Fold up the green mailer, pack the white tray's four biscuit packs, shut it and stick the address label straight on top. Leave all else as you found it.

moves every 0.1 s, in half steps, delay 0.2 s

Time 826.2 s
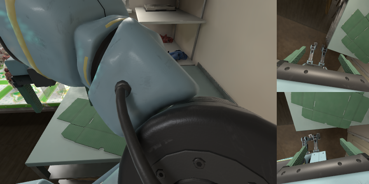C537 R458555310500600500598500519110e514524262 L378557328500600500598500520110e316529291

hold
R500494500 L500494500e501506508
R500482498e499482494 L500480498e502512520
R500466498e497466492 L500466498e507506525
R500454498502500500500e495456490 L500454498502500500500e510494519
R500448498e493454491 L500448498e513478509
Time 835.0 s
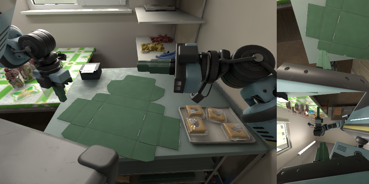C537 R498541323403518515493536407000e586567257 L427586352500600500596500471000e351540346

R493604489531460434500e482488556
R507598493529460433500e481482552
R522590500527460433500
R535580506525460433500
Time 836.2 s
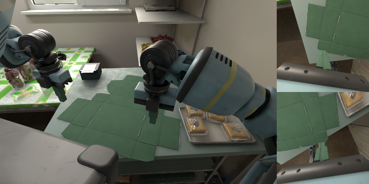C537 R513586325500600500596500471000e574551282 L427586352500600500596500471000e351541347

R502508498 L496508500
R511540491 L482540500
R522572484 L468572499
R526586481 L462584500e461538488
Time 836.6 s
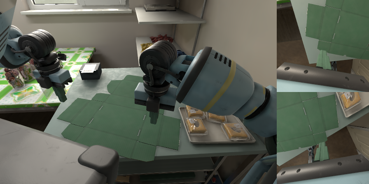C537 R514588325501600500596500471000e575553281 L426588352500600500596500471000e349543346

R526586483 L464584500
R523588486 L470586501
R515586490 L478588500
R508576495e506528485 L488576499
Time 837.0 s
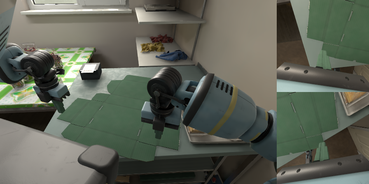C537 R520607321500600500596500471000e580563273 L419606352500600500596500471000e341552344

R502560498 L496562500
R502542500 L500544500
R502526500 L500526500e504504502
R500512500
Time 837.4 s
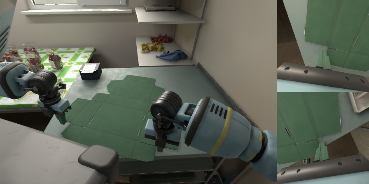C537 R521622320500600500596500471000e581568271 L416622352500600500596500471000e340559344

L500504500
hold
hold
R494502503 L506502499
R490500503 L512500497
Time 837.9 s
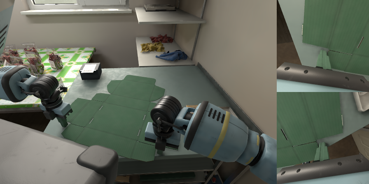C537 R521624320500600500596500471000e581568271 L416624351500600500596500471000e341558344

R486500505 L516498496
R486500503 L512498497
R490500503 L508500497
hold
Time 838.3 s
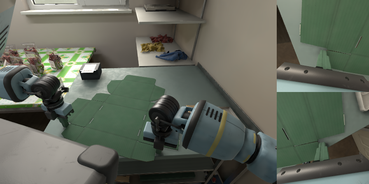C537 R520624320501600500596499471000e580569273 L418624351499600500596501471000e343558345

hold
L506488497
L508478497
L510474497
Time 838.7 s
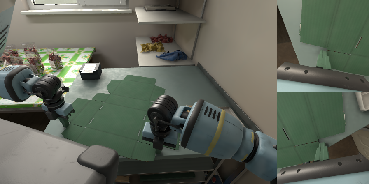C537 R520624320502600499596498471000e579569273 L418624351499600500596501471000e343558345

L512472497
L515468494
L521464494
L527462491
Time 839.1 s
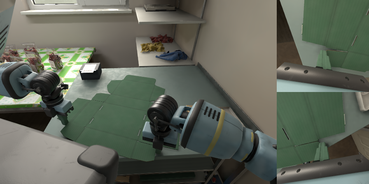C537 R520624320502600499596498471000e579569273 L419618351499600500596501471000e344556345

L533464488
L541470486
L547480485e544484517
L556502480e554490520
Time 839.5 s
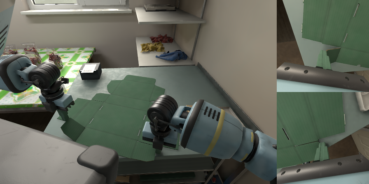C537 R520624320502600499596498471000e579569274 L424609349499600500596501472000e349552348

L562516481
L564520481
L562526479
L556538480
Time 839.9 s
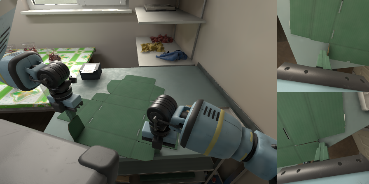C537 R519624321501600500596499471000e579569274 L437610346500600500596500471000e362551352

L547546485
L529546491
L516540496
R498500500 L506524497
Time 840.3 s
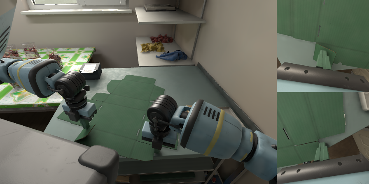C537 R519624321500600500596500471000e579569274 L448618342500600500596500471000e373556355

R496498500
R496490502
R496478502
R494472503
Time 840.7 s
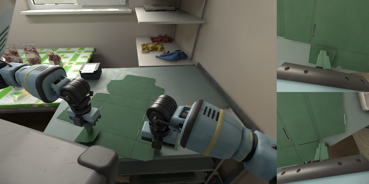C537 R519623321501600500596499471000e579569274 L449622342500600501596500471000e374557355

R492472503 L502508498
R486468503
R481462506
R473460509
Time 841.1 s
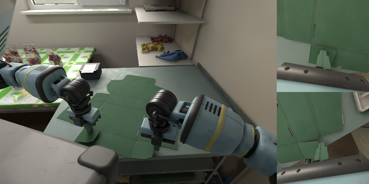C537 R518618321501600500596499471000e579566276 L449622342500600501596500471000e374557355

R467464512
R457474515
R448486518e472488543
R434510521e463498552
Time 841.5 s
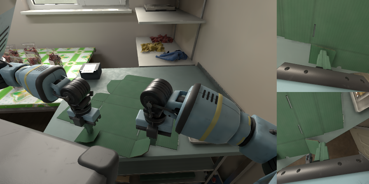C537 R513609322501600500596499471000e575562282 L449622342500600501596501471000e374557356

R434522523
R436530521 L500508500
R440534520
R448558518
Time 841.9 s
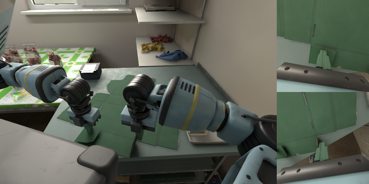C537 R499610327501600500596499471000e566563294 L449622342500600501596500471000e374557355

R463564514
R483538506
L498502500
L488470503e488478497
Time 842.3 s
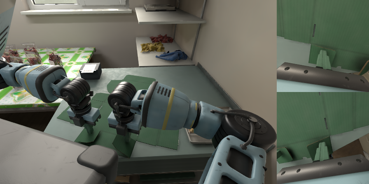C537 R489621330501600499596499471000e559569299 L449622342500600500596500471000e374557355

R502494500 L475436509e471460493
R514464497e511474491 L453428515e448460487
R527436491 L438442521e430470481
R545436485 L424460524
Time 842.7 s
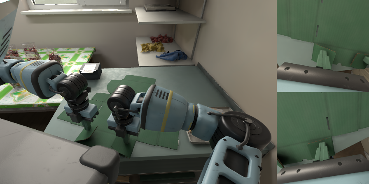C537 R489620329500600500596500471000e560567299 L445613343500600500596500471000e367551354

R560450480 L424472524
R572460478 L453484515
R574472476 L485496506
R549486485
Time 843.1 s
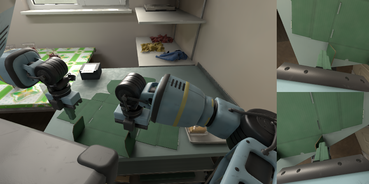C537 R500607326500600500596500471000e570561289 L430604348501600500596499471000e352549349

hold
hold
hold
hold
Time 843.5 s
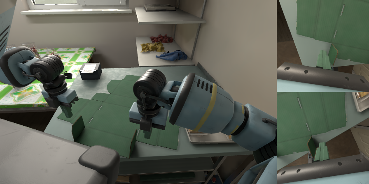C537 R509604324500600500596500471000e574560284 L429604348500600500596500471000e352549349

hold
R522506536 L502506542
R544510574 L505510586
R551514587e493502511 L507512604e515506504
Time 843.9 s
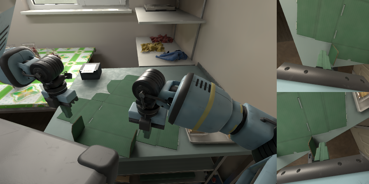C537 R509604325500600500596500471000e573561284 L429604349500600500596500471000e352550349

R551512587e490498515 L507512602
R551510585 L504512598500502500500
R551510585 L504512598
R551512585 L507510602
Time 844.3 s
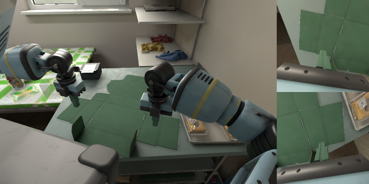C537 R520607343500600499596500471000e571561288 L430607371500600499596500471000e357552351

R551514585 L507514602
R549524581 L506524594
R542538572 L507534584
R527554545 L504552556e537520508
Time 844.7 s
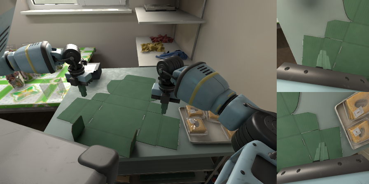C537 R531610362500600499596500471000e564562295 L431610393500600499596500470000e366555354

R512562519 L503562524
R503550506 L501552506
R498532500 L500532500
R498516500 L500514500502500500500
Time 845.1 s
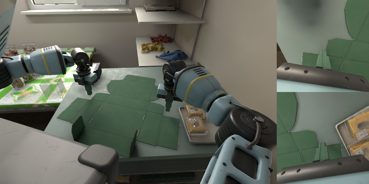C537 R536622370500600499596500471000e561567298 L431622403500600499595500470000e372560355

R500506500
hold
hold
R502504500
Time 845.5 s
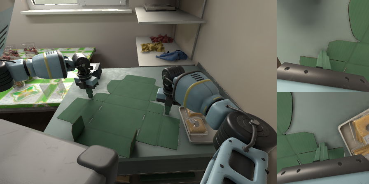C537 R536624370500600500596500471000e561568298 L431624403500600500595500470000e371561355

R502508500
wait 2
R494504501500502500500 L506502497
R488500501 L510500497
R484500504 L514498495
R486500503 L512498497
L510498497
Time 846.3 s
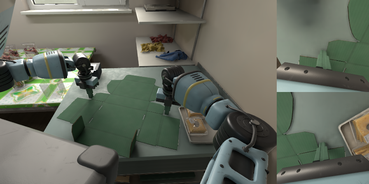C537 R534624370500600500595500470000e560568298 L432624402500600500595500470000e372561355

hold
hold
L510488497
L510478495
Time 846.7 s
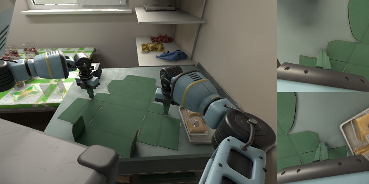C537 R534624370501600499595499470000e560568298 L432624402499600500596501471000e373560355

L512474495
L514472495
L519468494
L525464491
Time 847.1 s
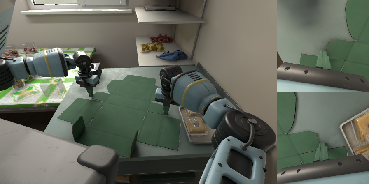C537 R534624370501600499595499470000e560568298 L433620402498600500596502471000e373558355

L531462491
L537464488
L543472485
L548482483
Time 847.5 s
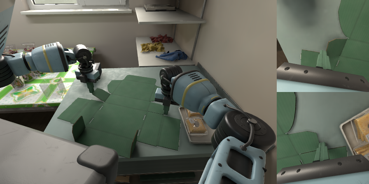C537 R534624370501600499595499470000e560568299 L437611401499600500596502471000e376554356

L558504480
L560516480
R498500502 L564522479
L564524479
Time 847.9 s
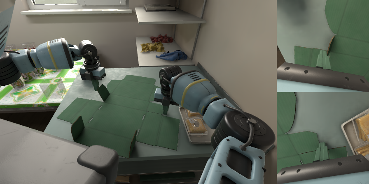C537 R533624371500600500595500470000e560568299 L447609397499600500595501470000e384554356

L558538480
R500500502500500500500 L545546485
L529548491
R498500500 L515540494
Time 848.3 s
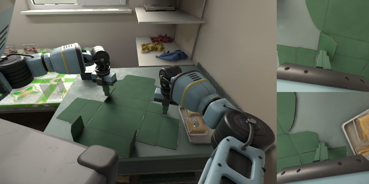C537 R533624371500600500595500470000e560568299 L460616393499600500595501470000e395558356

R496500500 L506524497
R494500501
R494492503
R494480503
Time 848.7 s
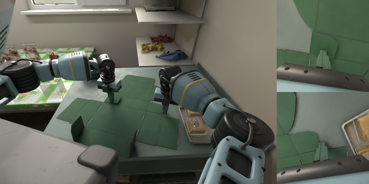C537 R533624371500600500595500470000e560568299 L463622392500600500595500470000e396561355

R492472503
R490472503
R485468506
R479462508
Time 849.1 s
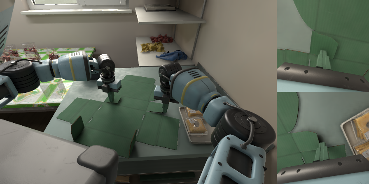C537 R532620371501600500595499470000e559566299 L463622392500600500595500470000e396561355

R471460509
R467464512
R457474515
R446488518
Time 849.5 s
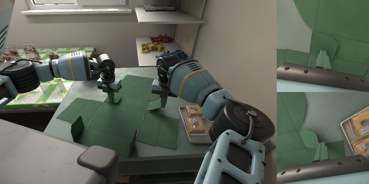C537 R529611372501600500595499470000e557562302 L463622392500600500595501470000e396561355

R434510523
R434524525
R436530523
R440534520
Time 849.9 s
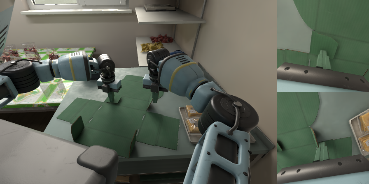C537 R517610376500600500595500470000e548562308 L463622392500600500595500470000e396561355

R448558518
R461570514
R483538508
R496512504 L498502502
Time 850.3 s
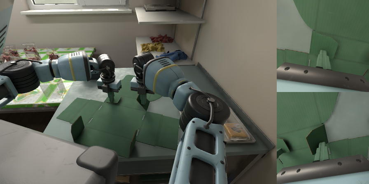C537 R504619379500600499595499470000e539566312 L463622392500600500595500470000e396561355

L488472505
R504496500 L475438511e478460502
R514466495 L454428517
R527436491 L436440519
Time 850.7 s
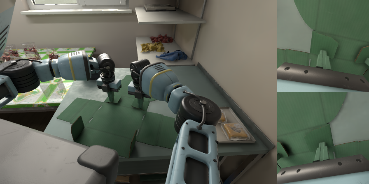C537 R503622380500600500595500470000e539567312 L462617393500600500595500470000e394557356

R545432485 L424456524
R560448480 L424472526
R574464476 L454486517
R574474476 L485496506
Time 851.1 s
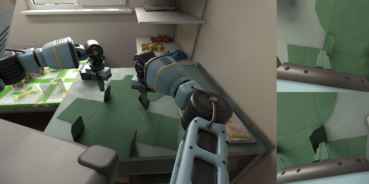C537 R511610378500600500595500470000e547561308 L447606397500600500595500470000e381552356

R547486485
R515496494
hold
hold
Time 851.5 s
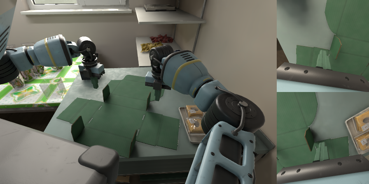C537 R523605374500600500595500470000e554559304 L444604399500600500595500470000e380551356

hold
hold
R504494496503524512540 L496488462
R507488489505548524540e535504472 L492478422500500498500
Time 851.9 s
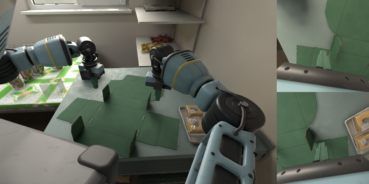C537 R523605374500600500595500470000e554559304 L443604399500600500595500470000e380551356

R510486483503558528540e542506463 L490472409497500490500
R506486483501558530535 L490472409492500483500
R507488487497556530500 L489474411492500477500
R507486489495554531500 L489476411489500473500e423502480
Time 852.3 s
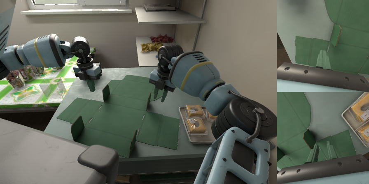C537 R525602371484599505578516439042e562561297 L442600383505600499595495470000e367549354

R507484491491554531500 L498478410489500471500
R506484497489554533500 L510480408489500471500
R501492508487552534500 L525488411489500471500
R494500517483550534500 L537496416489500473500
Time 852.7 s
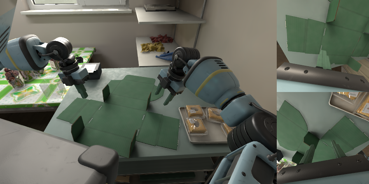C537 R526599369465593511541526413055e568564291 L442595363525597493592474471000e353551349

R492502521481550534500 L548502423489500473500
R492504521480548536500 L555506426489500471500
R492506519478546537500 L557506426489500471500e506520503
R492506519476544537500 L557506426489500471500
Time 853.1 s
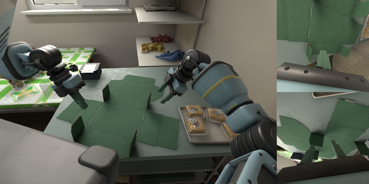C537 R525598373447583516498518402055e569569290 L451594345545588486584453474000e350556349

R492504519472542537500 L557506428491500471500
R492506519470540539500 L557508428491500473500
R492504521470538539500 L559510431491500473500
R492506521468536540500 L561516433491502471500
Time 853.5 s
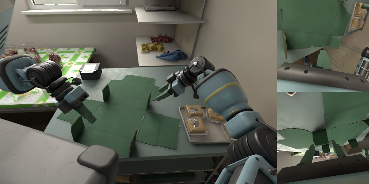C537 R523599377431569521464492407055e568574290 L464595329563575481572434478000e354562351

R490506519464534540500 L566524439491500471500e543554510
R490506521464530540500 L567534449491500473500e551564505
R487508530468524536500 L568544459494500481500
R476514539473520529500 L569552467495500490500
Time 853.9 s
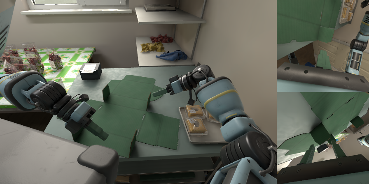C537 R521601381419553525449456427055e565579291 L478600315577559476556419482000e364574353

R452528545486512516500 L566556473
R436538545 L560556478
R453528527 L535538486
L510514497
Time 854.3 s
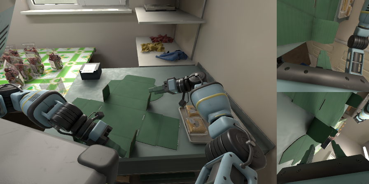C537 R513605390413542527451436442055e555582299 L493611308581553474551415484000e380588351

R502500500500500500500
hold
hold
hold
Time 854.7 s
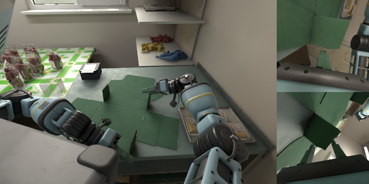C537 R509608392413542527451436442055e553583300 L496614307581553474551415484000e381589351

hold
Re506488499
Re510478501
Re510476501
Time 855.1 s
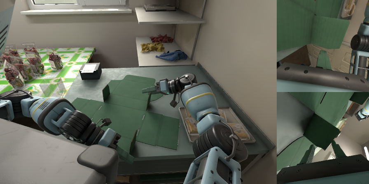C537 R509608392413542527451436441055e554582300 L496615307581553474551415484000e381589351

Re508474501
Re506474501
Re504474502
Re502474504
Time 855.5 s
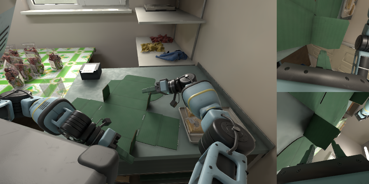C537 R509607392413542527451436441055e556576301 L496614307581553474551415484000e381589351

Re502474504
Re500474504 L500500500
R502500500e499474506
Re498474504
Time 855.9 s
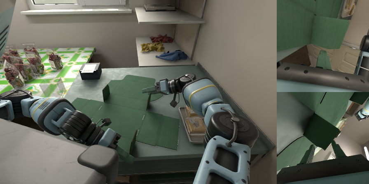C537 R509608392413542527451436441055e556570302 L496615307581553474551415484000e381589351

Re496476504
hold
Re496486502
hold
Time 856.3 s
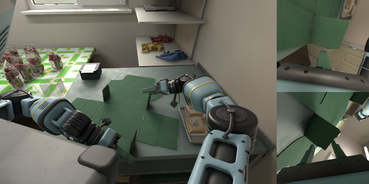C537 R509607392413542527451436441055e556566302 L496614307581553474551415484000e381589351

hold
hold
R498498484502500500500 L507496513
R495492470504498502500 L513492527e505476508
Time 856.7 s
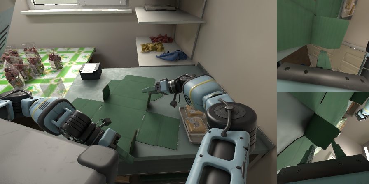C537 R509608392413542527451436441055e555565303 L496614307581553474551415484000e381589351

R495482468509496507500 L513484527e503470510
R493476471513496511500 L508476521e503474510
R491476469515496512500 L506476523e501474508
R490476465517494512500 L507476527e501474506
